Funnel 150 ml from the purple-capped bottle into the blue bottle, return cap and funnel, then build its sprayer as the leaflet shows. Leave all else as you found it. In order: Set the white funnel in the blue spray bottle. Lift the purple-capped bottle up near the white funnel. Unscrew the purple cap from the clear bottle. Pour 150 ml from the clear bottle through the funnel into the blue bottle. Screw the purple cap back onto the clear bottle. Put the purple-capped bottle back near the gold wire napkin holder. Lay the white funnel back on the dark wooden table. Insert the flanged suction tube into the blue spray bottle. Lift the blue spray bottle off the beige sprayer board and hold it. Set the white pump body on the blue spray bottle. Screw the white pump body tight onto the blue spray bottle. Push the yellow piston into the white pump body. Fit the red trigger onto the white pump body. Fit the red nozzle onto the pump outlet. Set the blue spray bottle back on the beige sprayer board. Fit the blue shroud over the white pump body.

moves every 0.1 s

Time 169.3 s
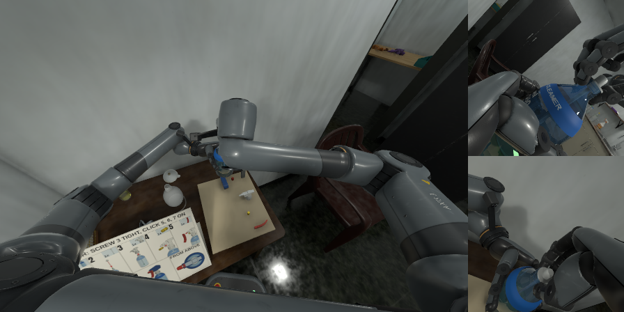C549 R492594343497599511485488598014t517530623i525564624m506558624r486543556e584574297 L493615341558503419419499442064t517502624i526421625m506421625r484418621e407596288 E506549

L500500499500500500500
hold
Rt503524491i499483494m500495498
Rt501511497i499493498m500498499
Rt500499500i500501500m500501500
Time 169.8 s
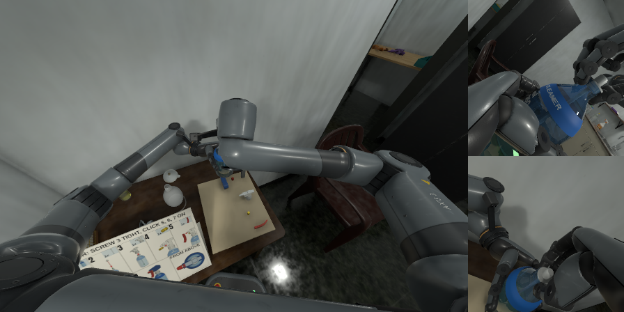C549 R492594343497599511485488598016t517529623i525565625m506558624r486543556e584574297 L493615340559503419419499441064t517502624i526421625m506421625r484418621e407596287 E506549

Ri500501500m500501500
Rt500498500i500501500m500502500
Rt500498500i500502500m500502500 L501499500
Rt500496500i500504500m500505500
Rt500493500i501508500m500514500r500499505
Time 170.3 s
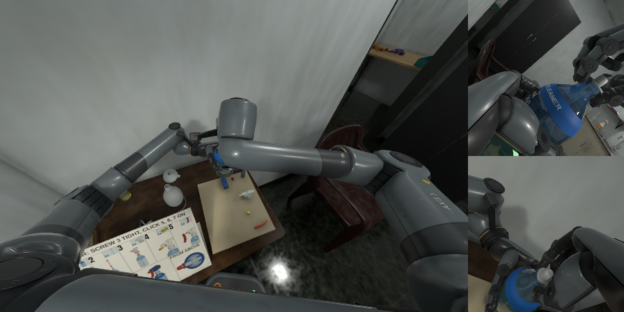C549 R491593343497599511484488598024t517525623i526569625m506563624r486543556e584574298 L493615341558502419419499442064t516502624i526421625m506421625r484418621e407596288 E506549

Rt500495500i501506500m500514500r500497506 Lt503472501
Ri500502500m500508500r500498507
Rm500501500r500499506
R500491500
R500479500r500500503
